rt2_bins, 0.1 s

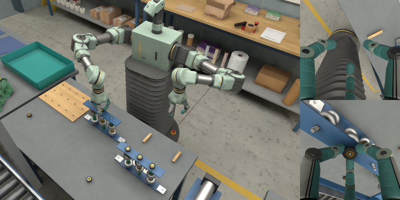R 543 -47 170, 0 -1 -100, -4 100 -1, 24, tips 0 -20 146, 18 10 146, -17 10 146. L 376 332 238, 0 0 -100, 100 -9 0, 60, tips 0 37 146, 33 -19 146, -33 -19 147. Base. Camera 1182 602 1136, -63 -33 -70, -51 86 5

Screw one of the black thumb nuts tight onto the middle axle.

0 128 128 128 127 128 88 236 128 125 129 132 130 130 124 130 130 128 128 128 128 128 128 148 128 128 128 128 128 128 128 128 128 128 128 128
